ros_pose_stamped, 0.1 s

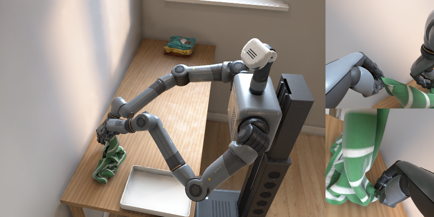R 743 -7 41, 0 0 -100, 76 65 0, 0, tips 18 43 121, 24 57 124, 6 58 124, -13 52 121. L 685 106 220, 42 -3 -91, -90 9 -42, 0, tips 16 -45 121, 24 -54 124, 6 -55 123, -13 -51 121. Base. Camera 367 1010 1208, 6 -75 -66, -100 -9 1
right_pose: {position: {x: 0.7430, y: -0.0068, z: 0.0410}, orientation: {x: -0.420, y: -0.908, z: 0.000, w: 0.002}}
right_gripper: {position: 0.0000}
right_thumb: {thumb_x: 0.0176, thumb_y: 0.0427, thumb_z: 0.1207}
right_index: {index_x: 0.0244, index_y: 0.0572, index_z: 0.1242}
right_middle: {middle_x: 0.0056, middle_y: 0.0577, middle_z: 0.1239}
right_ring: {ring_x: -0.0130, ring_y: 0.0524, ring_z: 0.1214}
left_pose: {position: {x: 0.6849, y: 0.1063, z: 0.2204}, orientation: {x: -0.655, y: 0.725, z: -0.156, w: 0.148}}
left_gripper: {position: 0.0000}
left_thumb: {thumb_x: 0.0156, thumb_y: -0.0450, thumb_z: 0.1210}
left_index: {index_x: 0.0242, index_y: -0.0544, index_z: 0.1239}
left_middle: {middle_x: 0.0056, middle_y: -0.0549, middle_z: 0.1233}
left_ring: {ring_x: -0.0129, ring_y: -0.0511, ring_z: 0.1212}
base: {forward: 0.0000, left: 0.0000, turn_left: 0.000}

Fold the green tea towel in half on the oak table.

right_pose: {position: {x: 0.7372, y: -0.0122, z: 0.0596}, orientation: {x: -0.436, y: -0.900, z: -0.007, w: -0.001}}
right_thumb: {thumb_x: 0.0216, thumb_y: 0.0688, thumb_z: 0.1076}
right_index: {index_x: 0.0224, index_y: 0.0378, index_z: 0.1157}
right_middle: {middle_x: 0.0056, middle_y: 0.0468, middle_z: 0.1199}
right_ring: {ring_x: -0.0132, ring_y: 0.0524, ring_z: 0.1214}
left_pose: {position: {x: 0.6845, y: 0.1063, z: 0.2207}, orientation: {x: -0.655, y: 0.725, z: -0.156, w: 0.149}}
left_thumb: {thumb_x: 0.0220, thumb_y: -0.0718, thumb_z: 0.1058}
left_index: {index_x: 0.0223, index_y: -0.0372, index_z: 0.1159}
left_middle: {middle_x: 0.0056, middle_y: -0.0472, middle_z: 0.1192}
left_ring: {ring_x: -0.0130, ring_y: -0.0510, ring_z: 0.1212}
